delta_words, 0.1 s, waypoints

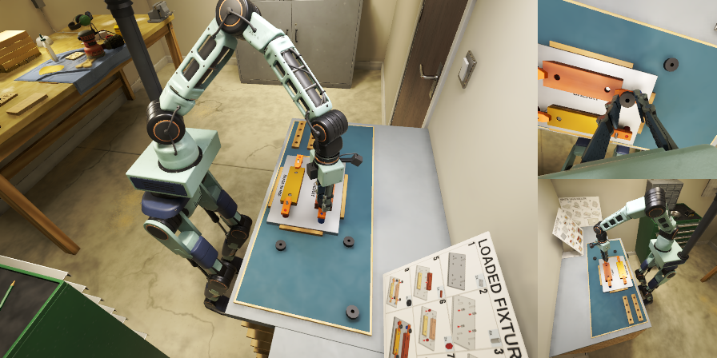R 113 694 564, 1 100 0, 27 0 -96, 30. Base. Camera 786, -6 72 69, 100 8 0

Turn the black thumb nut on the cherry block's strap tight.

R up 1 near 3 ccw 13 tipleft 1 open 10 B500500500
